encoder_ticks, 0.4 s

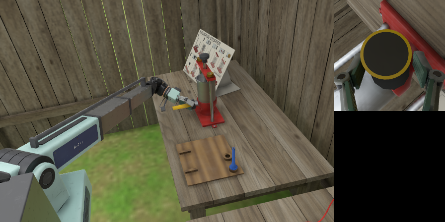R joints 31 75 212 212 -64 -88 46, 660 -604 67, -54 -72 -44, 62 1 -78, 68. Torso joints 656. Base. Camera -569 -367 936, 82 -7 -57, -17 -98 -13
2401,2899,212,212,1324,1044,2570,68,656,0,0,2048

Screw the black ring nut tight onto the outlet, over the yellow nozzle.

2387,2848,239,239,1105,881,2313,28,657,0,0,2048
